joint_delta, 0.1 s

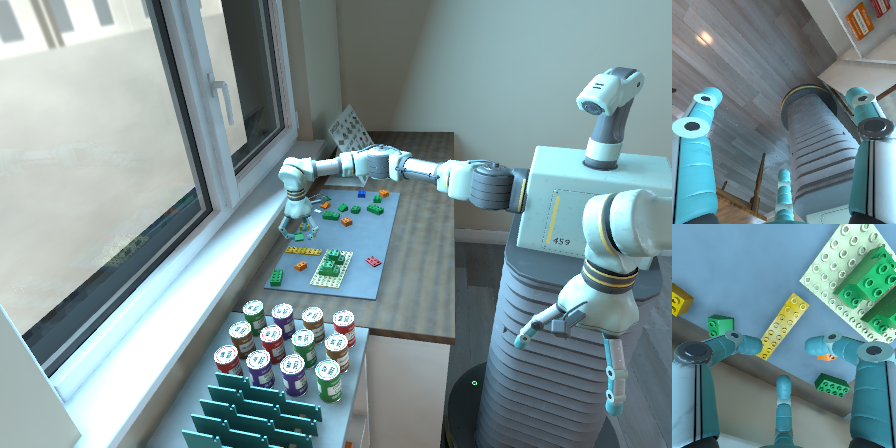R joints 100 115 -98 60 -128 108 73, 52 -807 84, 0 1 -100, 95 30 0, 51, tips 0 -34 135, 29 17 135, -29 17 135. L joints 118 6 -99 72 -100 115 -63, 511 -16 320, 0 0 -100, 0 -100 0, 142, tips 0 82 147, 71 -41 147, -71 -41 147. Torso joints 313. Base. Camera 1050 -119 841, -75 -42 -51, -45 89 -7

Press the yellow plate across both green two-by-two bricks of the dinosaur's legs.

R552498435478507460561501t500500500i500500500m499500499 B500500500
